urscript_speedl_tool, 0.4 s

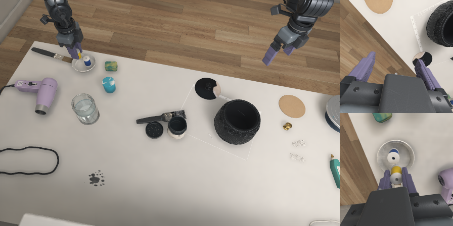R -326 728 663, 0 100 0, -17 0 -99, 26. L 425 580 564, 0 100 0, -86 0 -51, 94. Base. Camera 799, 7 88 48, 100 -8 0

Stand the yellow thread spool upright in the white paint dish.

speedl(in_tool([0.001, -0.002, 0.079, 0.00, 0.00, 0.00]), a=5) # right
rq_move(255) # right
speedl(in_tool([0.000, 0.000, 0.000, 0.00, 0.00, 0.00]), a=5) # left
rq_move(0) # left
set_base([0.000, 0.000, 0.000])
